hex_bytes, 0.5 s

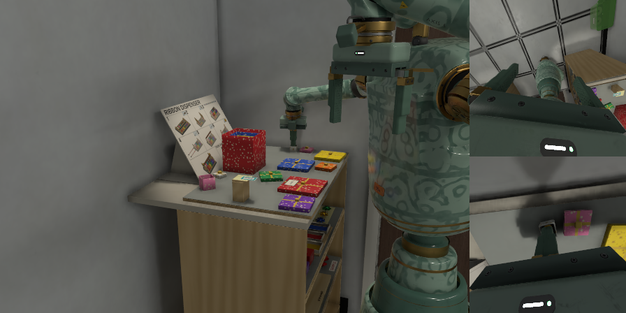R 248 454 1761, 3 99 12, 96 0 -29, 0. L 207 134 655, 0 100 0, -60 0 80, 110. Base. Camera 502, -1 28 96, 100 3 0

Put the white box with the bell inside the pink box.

8017FB8267F46867D4FFF800800800800800800000800800800
